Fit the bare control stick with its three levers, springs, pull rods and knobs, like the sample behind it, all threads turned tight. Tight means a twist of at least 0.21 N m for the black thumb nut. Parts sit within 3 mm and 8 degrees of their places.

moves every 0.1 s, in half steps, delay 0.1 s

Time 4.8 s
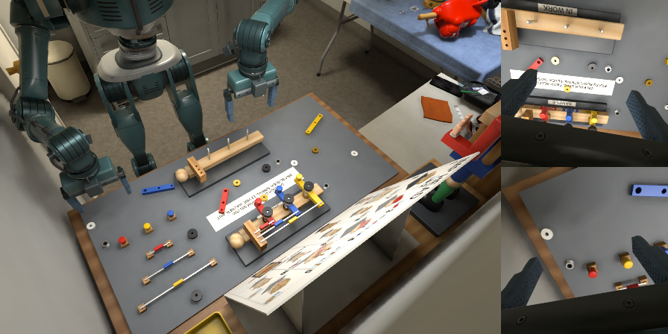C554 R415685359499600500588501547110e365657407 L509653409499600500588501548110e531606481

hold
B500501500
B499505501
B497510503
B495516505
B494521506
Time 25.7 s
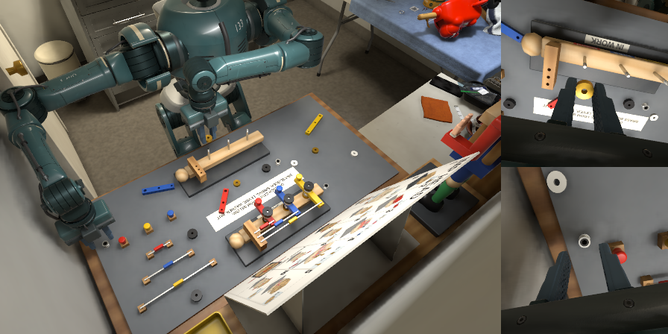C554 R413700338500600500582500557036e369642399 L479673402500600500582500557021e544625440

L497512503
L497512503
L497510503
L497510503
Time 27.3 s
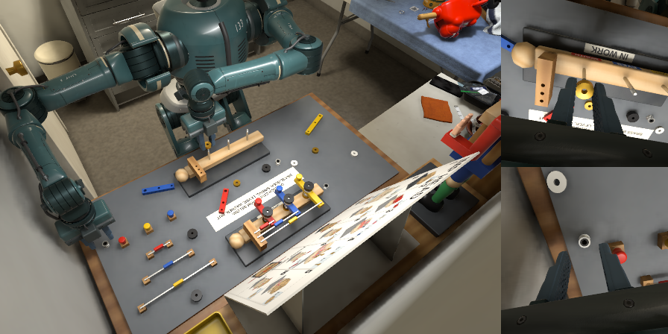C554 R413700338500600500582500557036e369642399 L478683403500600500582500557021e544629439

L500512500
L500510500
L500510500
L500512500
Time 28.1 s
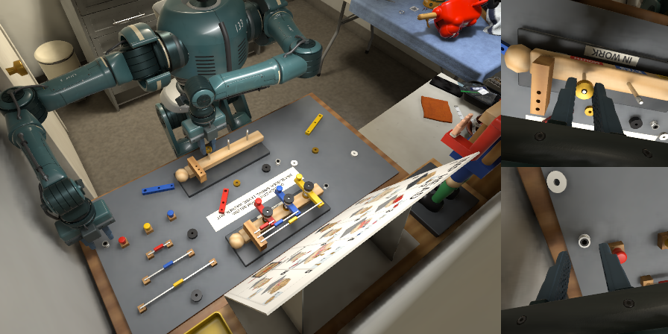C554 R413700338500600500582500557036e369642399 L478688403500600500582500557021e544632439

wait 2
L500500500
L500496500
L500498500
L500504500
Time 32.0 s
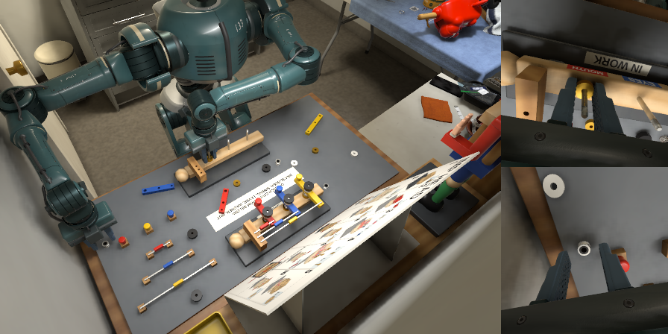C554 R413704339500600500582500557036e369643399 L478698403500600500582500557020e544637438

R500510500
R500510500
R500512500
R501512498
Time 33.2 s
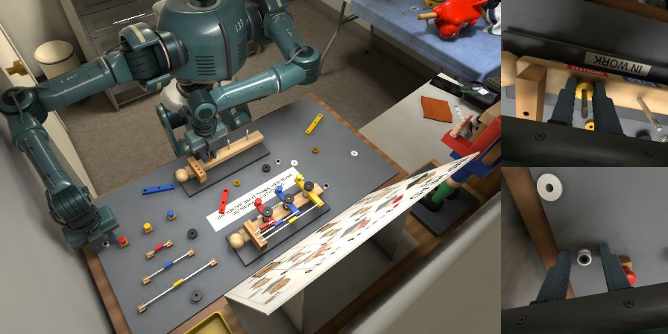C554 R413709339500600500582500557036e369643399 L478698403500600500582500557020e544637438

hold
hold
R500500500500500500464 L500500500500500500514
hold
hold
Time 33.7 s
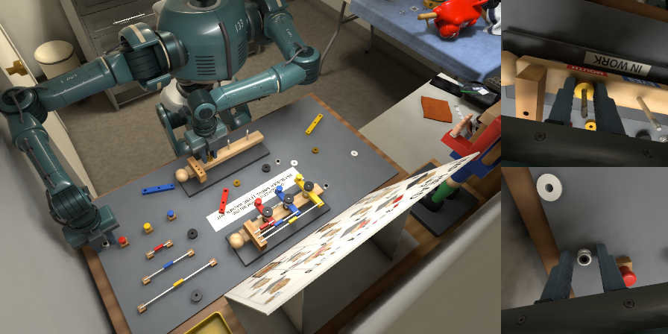C554 R413709339500600500582500557025e369643399 L478698403500600500582500557028e544637438

hold
hold
hold
R500490500 L500490500
R500470500 L500470500
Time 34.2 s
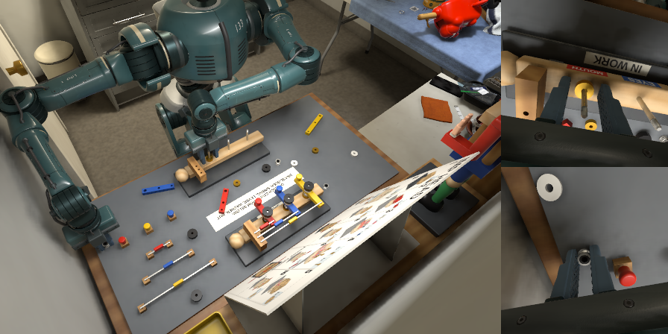C554 R413709339500600500582500557015e369643399 L478698403500600500582500557034e544637438

R507450506 L501446498
R518436518 L502422499
R534436533 L522420504
R553452552 L559444513
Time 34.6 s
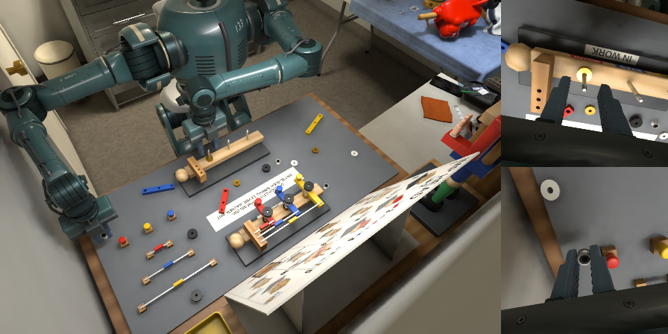C554 R415700341500600499582500557015e368643400 L478687403500600500582500557034e545631439

R567468564 L590472521
R573474570 L602488522
R573476570 L604496523
R571478569 L602500522
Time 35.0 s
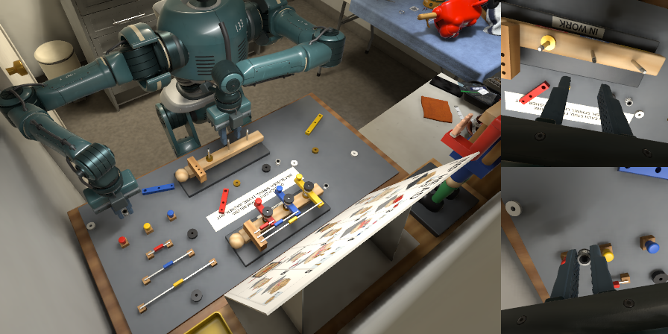C554 R430691355500600499582501557015e369642400 L497678407500600500582500557034e559628445

R569476569 L602504522
R571474569 L602512522
R571476569e533470468 L600524522
R571478569e540462464 L596532522
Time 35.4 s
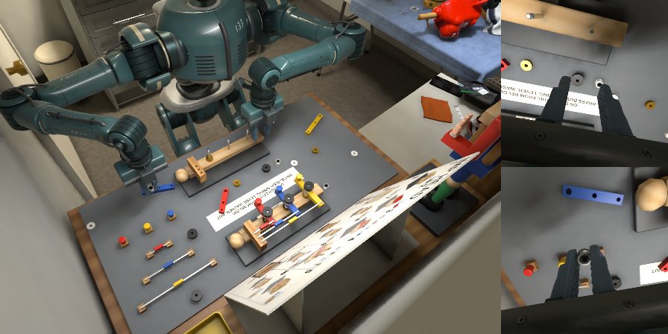C554 R445685370500600499582501557015e373639394 L519680412500600500582500557034e577630457

R569476569e549456462 L594538522
R571476569 L594540520
R572476567 L594540520
R572476567 L594542522
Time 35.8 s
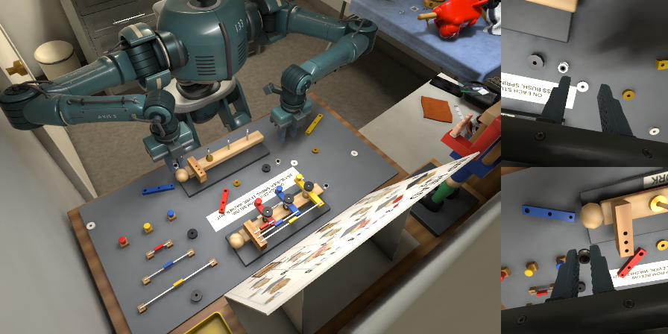C554 R460680385500600499582501557015e383630386 L540688417500600500582500557034e589635471

R568476566 L590540519
R563478563 L585540517
R552482551e567456485 L569540514
R541486537 L547538510
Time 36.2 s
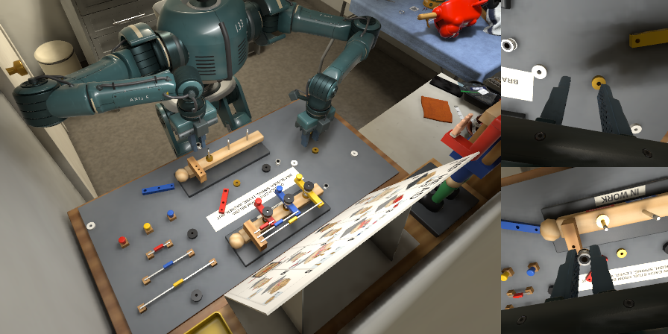C554 R474675398500600499582501557015e400620379 L559697421500600500582500557034e596640485

R525492522 L524530505
R509496511502500501500
hold
R500500500 L500498500
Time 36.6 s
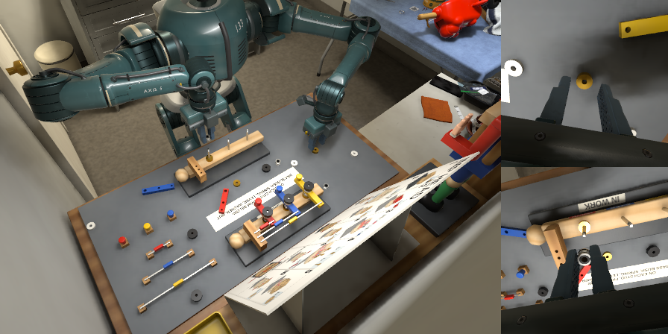C554 R479674403500600500582501557015e408614378 L564702422500600500582500557034e598643489

hold
R501502498 L500502500
R500506500 L501506498
R499510502 L501508498
R497512503 L500508500
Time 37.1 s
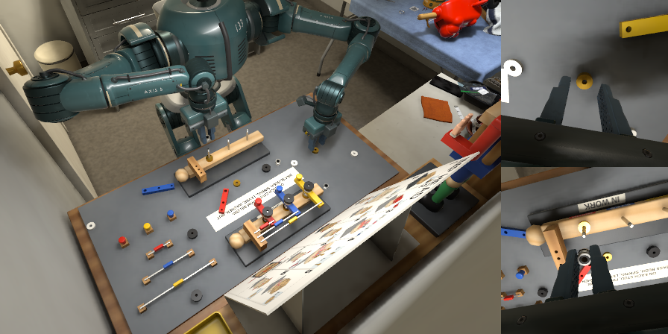C554 R479674403500600500582500557015e408615378 L564703422500600500582500557034e598643489

R497512503 L500508500
R499512502 L500510500
R499512502 L502510501
R499512502 L502508501
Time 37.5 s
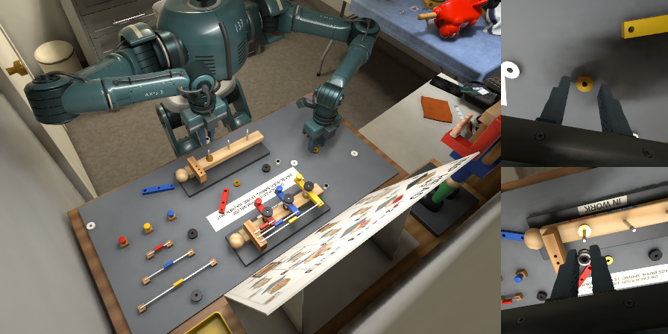C554 R478677403500600500582500557015e408616377 L564705422500600500582500557034e598644489

R499510502 L500506500
R499510502 L500506500
R499512502 L500508500
R499512502 L500508500
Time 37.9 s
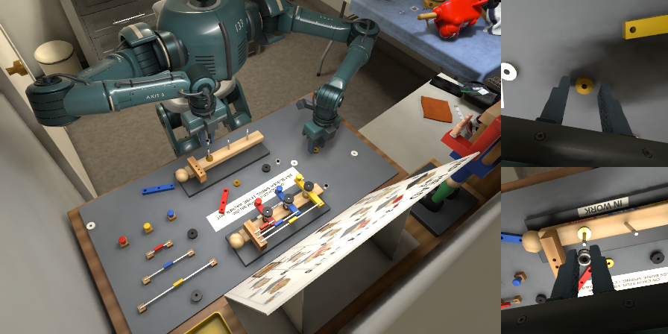C554 R478679404500600500582501557015e409617377 L564706422501600500582500557034e598645489

R500512500 L500506500
R500512500 L500506500
R499512502 L500506500
R499510502 L500506500
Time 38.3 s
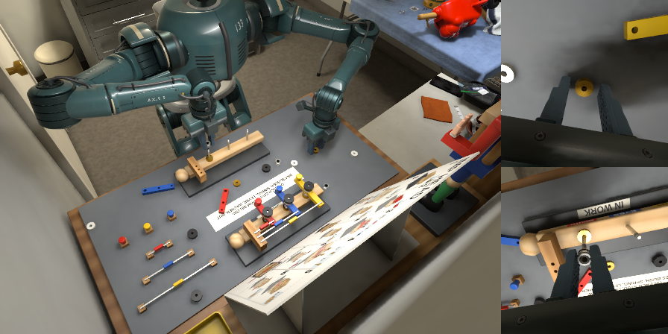C554 R478682404500600500582500557015e409618376 L564708422501600500582500557034e598646489

R498510499 L500504500
R500512500 L500504500
R500512500 L500504500
R500512500 L500504500
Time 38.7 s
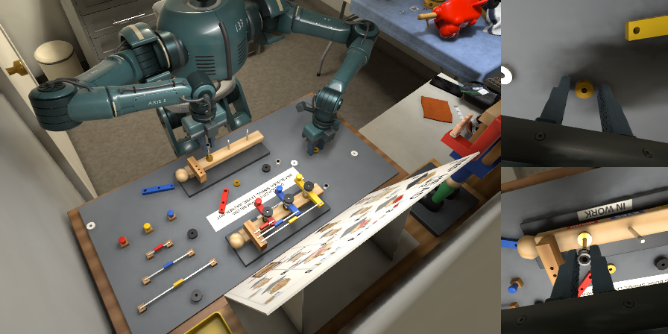C554 R478684404500600500582501557015e409619376 L564709422501600500582500557034e598646489

R500512500 L500504500
R500512500
R501512498
R501512498
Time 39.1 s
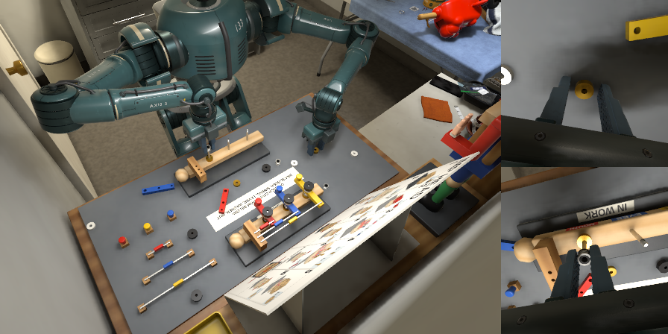C554 R478687404500600500582501557015e410620375 L564709422500600500582500557034e598646489

R500510500
R500506500
R500504500
hold
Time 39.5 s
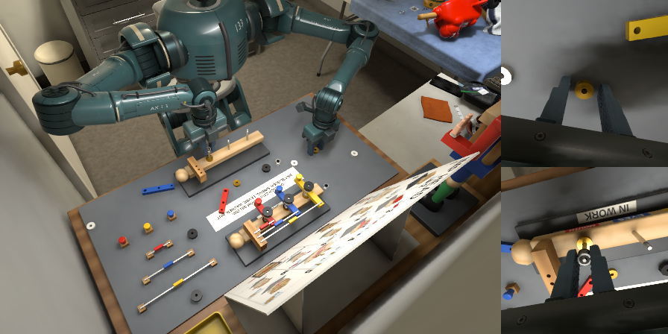C554 R478689404500600500582501557015e410621375 L564709422500600500582500557034e598646489

hold
L500504500500500500500
L500502500500500500466
R500508500
R500520500 L500500500
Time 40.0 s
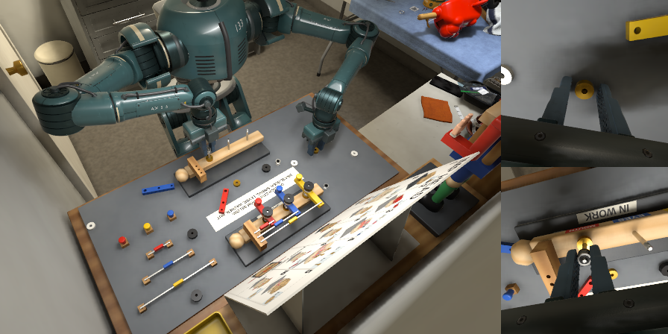C554 R478689404500600500582501557015e410621375 L564709422500600500582500557028e598646489

R500526500e505506497
R500526500e505504497 Le500492500
R502520501501500498500
R500514500
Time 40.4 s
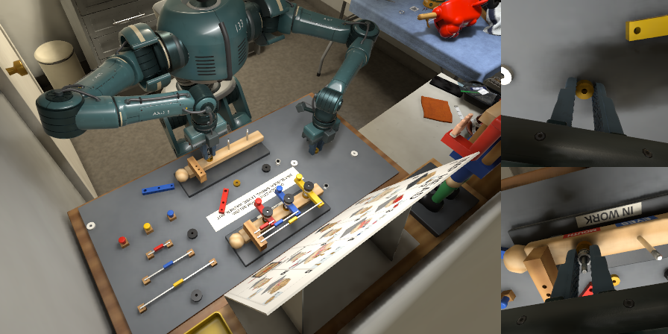C554 R478694404500600500582500557015e411622374 L564709422500600500582500557021e598646489

R500508500
hold
hold
R500500500500500500514
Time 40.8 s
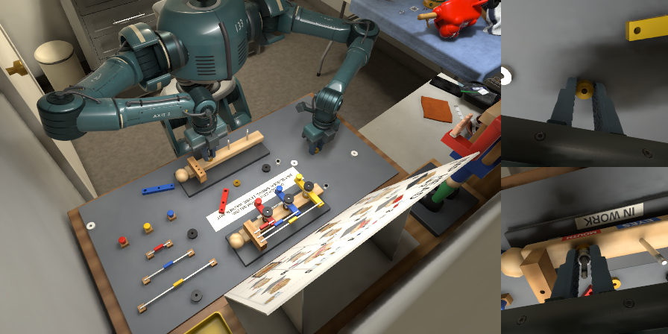C554 R478696404500600500582500557015e411623374 L564709422500600500582500557021e598645489

hold
hold
hold
R500498500
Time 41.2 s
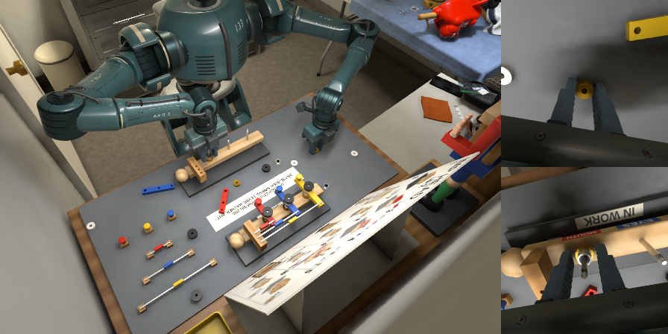C554 R478696404500600500582500557029e411623374 L564709422500600500582500557021e598645489

R500482500
R501460498
R502436494500502500500
R503420489500506500500
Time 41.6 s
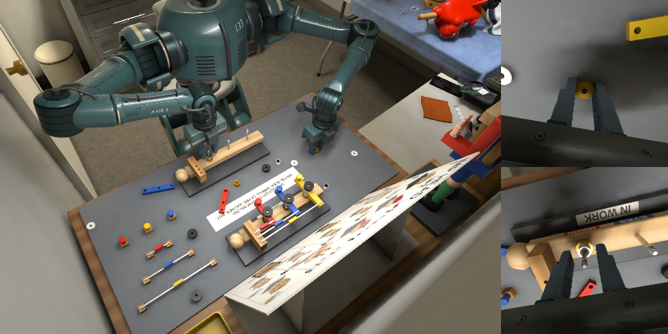C554 R478692404500600500582500557029e410622375 L564709422500600500582500557021e598645489

R513434462500518500500
R528466429500532500500e503484505
R534498408499544502500
R534518406499548502500
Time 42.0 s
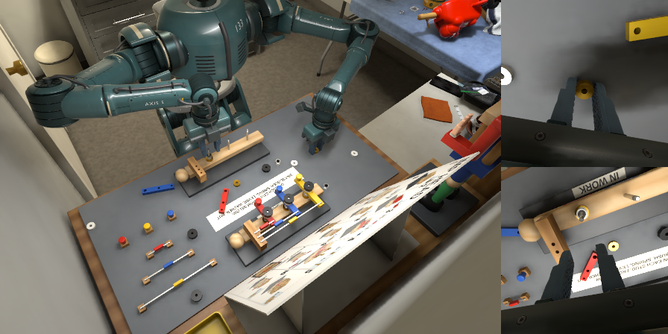C554 R482679393501600500591500542029e408617377 L564709422500600500582500557021e598646489

R531544417500550500500
R526566428501550498500
R521578444498546499500
R515580457498540499500
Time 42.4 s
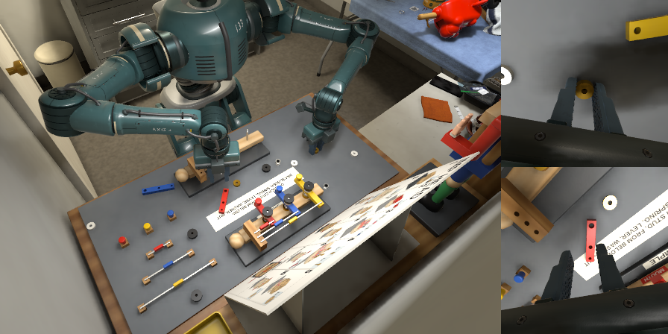C554 R488689376500600501600500507029e413621374 L564709422500600500582500557021e598645489

R511568472498528499500e519522491
R505552485500518500500e514514494
R504530495500510500500
hold
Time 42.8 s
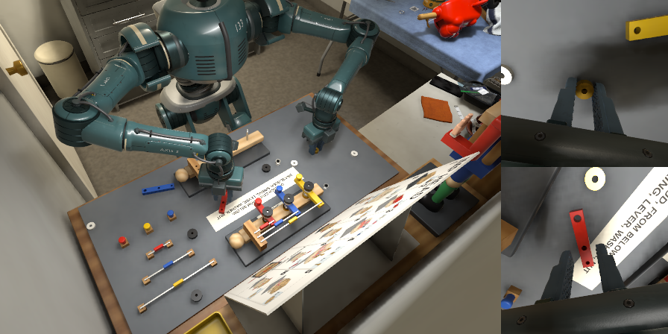C554 R490702371500600500599500488029e418626372 L564709422500600500582500557021e598645489

R500502500
hold
R500500500
R498510499
R498520499
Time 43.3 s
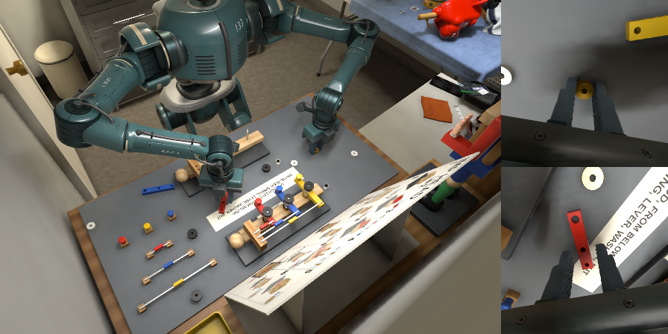C554 R490703371500600500599500487029e418626372 L564709422500600500582500557021e598645489

R498526499500502500500
R498524499
R498520499
R500514500
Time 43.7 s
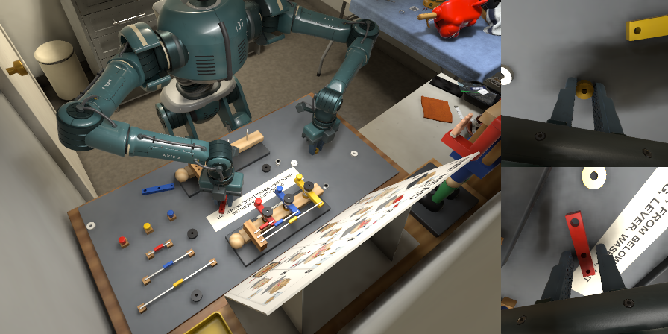C554 R490707371500600500599500486029e419629371 L564709422500600500582500557021e598645489

R502508501
hold
R500502500
hold
R500502500500500500471
hold
